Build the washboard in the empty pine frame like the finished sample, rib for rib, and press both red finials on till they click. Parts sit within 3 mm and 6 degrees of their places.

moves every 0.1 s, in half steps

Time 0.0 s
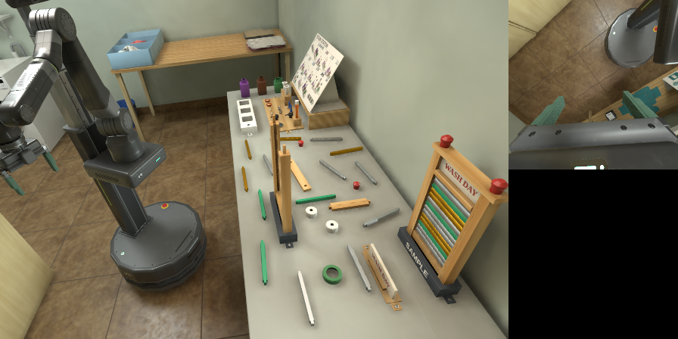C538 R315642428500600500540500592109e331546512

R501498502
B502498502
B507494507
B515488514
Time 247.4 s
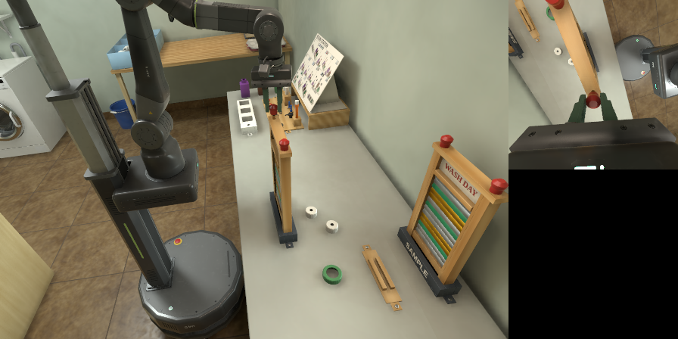C538 R504609454500600500401500514025e419523477

R497506500
R497508500
R497508500
R500508500
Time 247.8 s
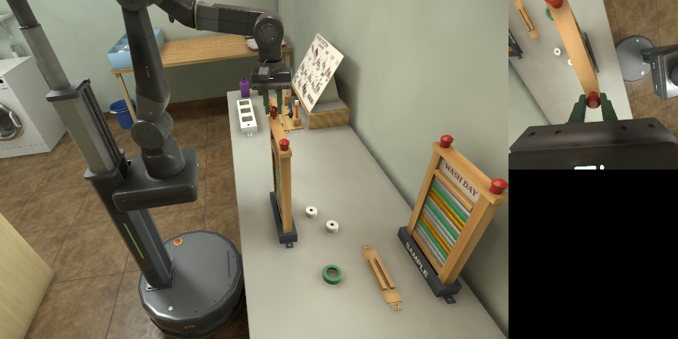C538 R504611454500600500401500514025e419523477

R498506501
R498504501
hold
hold
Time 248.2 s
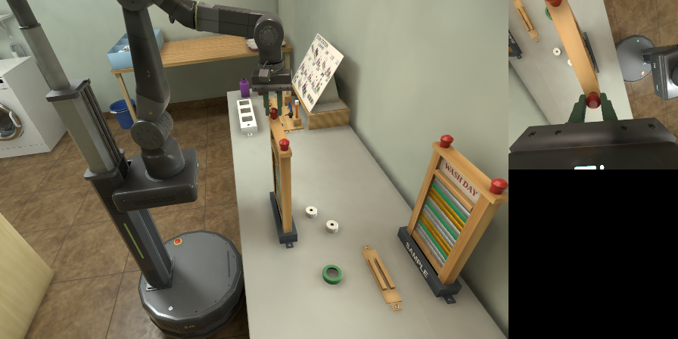C538 R504612454500600500401500514025e420523477

hold
R498504501
R498510501
R498512501
R498512501
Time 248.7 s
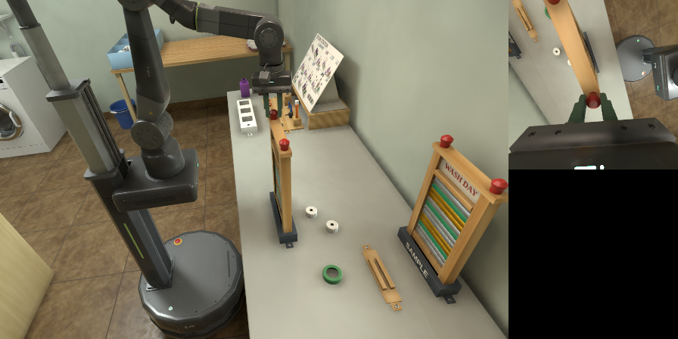C538 R504613454500600500401500514025e420523477

R497518500
R498524501
R498528501
R498532501
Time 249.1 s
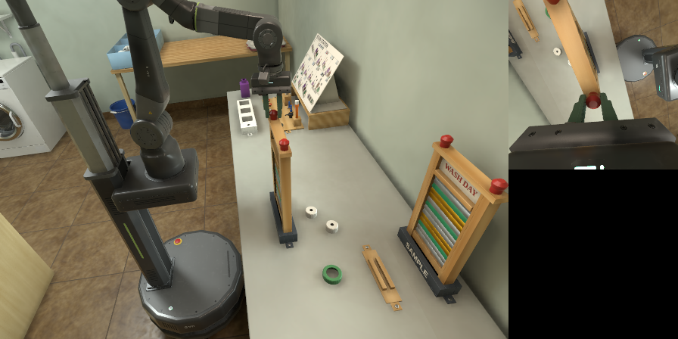C538 R504614453501600499401501514026e420523477

hold
R498522501
R498510501
R498500501
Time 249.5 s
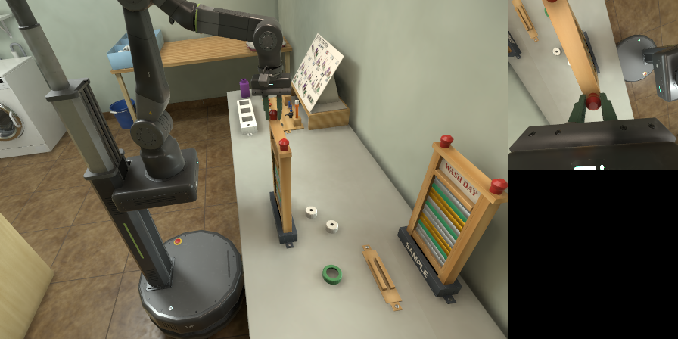C538 R504615453501600500401501514025e420523477

R500494500
R498490501
hold
hold
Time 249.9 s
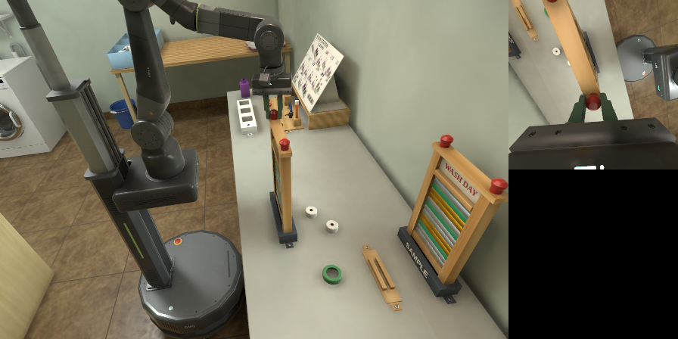C538 R504615453500600500401500514025e420523477

hold
R498490501500500500509
hold
R496488501
R496486501
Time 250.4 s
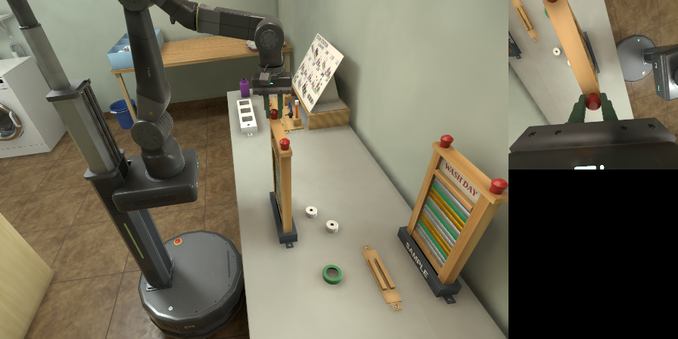C538 R504614453500600500401500514026e420523477

R497486503500500500509
R498488501
R498492501
hold
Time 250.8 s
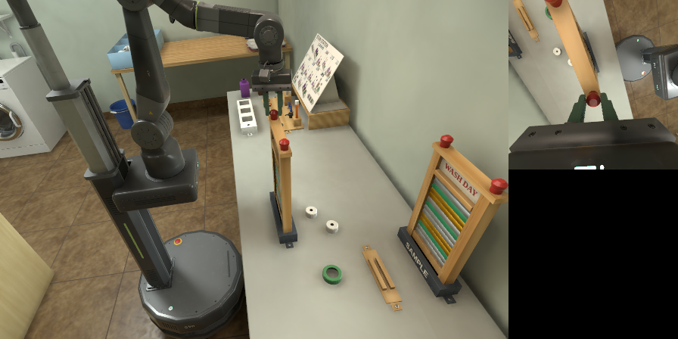C538 R504612454500600500401500514026e420523477

hold
hold
R497498500500500500515
hold
hold
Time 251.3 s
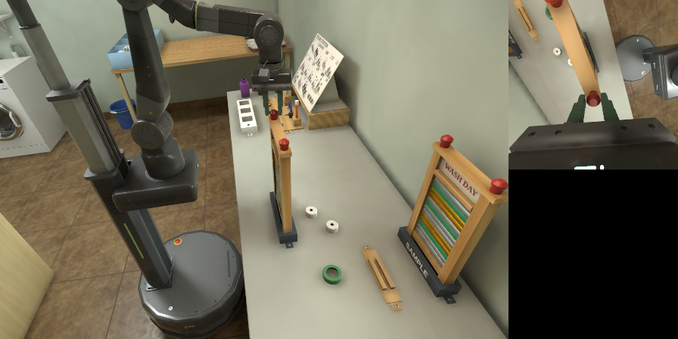C538 R504612454500600500401500514038e420523477

hold
R498486501
R498464501
R489436499
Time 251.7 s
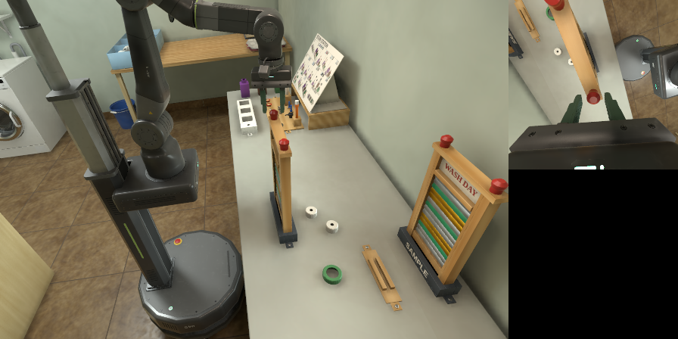C538 R504608454500600500401500514041e419523477

R470416497
R441416493
R406434490
R389458489
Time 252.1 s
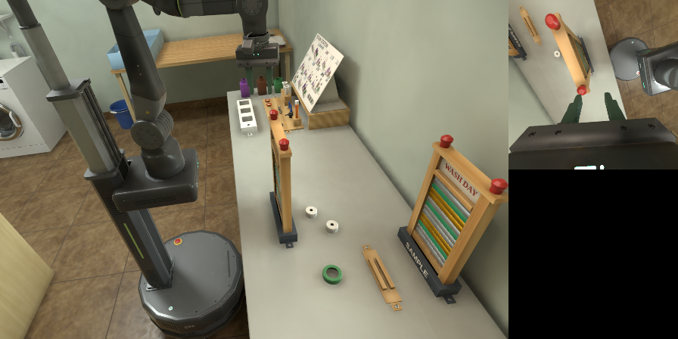C538 R493592452500600500401500514041e404521478

R392478489
R411492490
R437498492
R463500495
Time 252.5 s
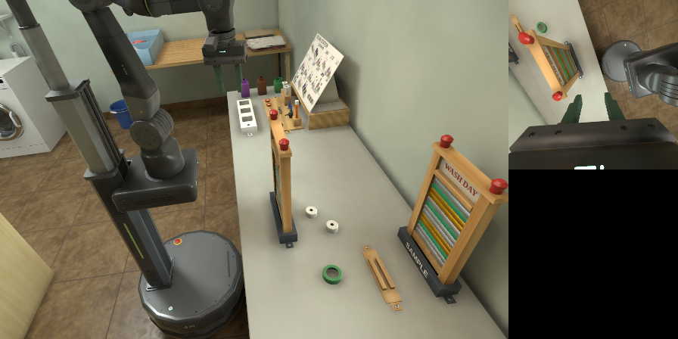C538 R474589450501600500401501514041e387521480

R486500499
hold
hold
R500500500
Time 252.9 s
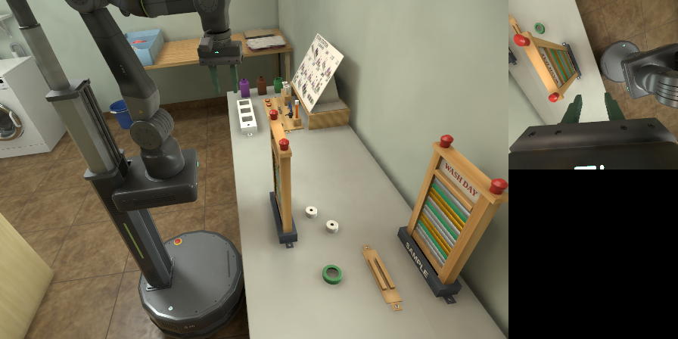C538 R472589450500600500401500514041e385521480

hold
hold
hold
hold
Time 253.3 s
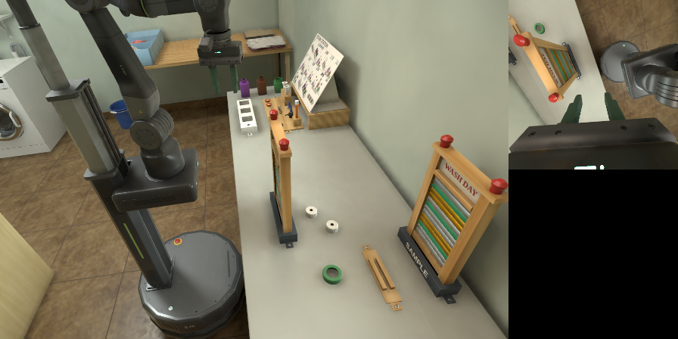C538 R472589450500600500401500514041e385521480

hold
hold
hold
hold
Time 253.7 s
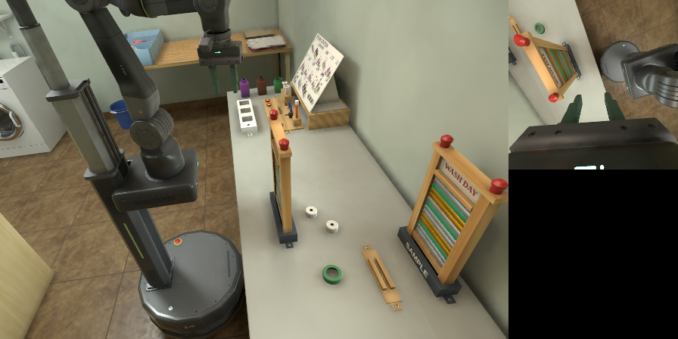C538 R472589450500600500401500514041e385521480

done
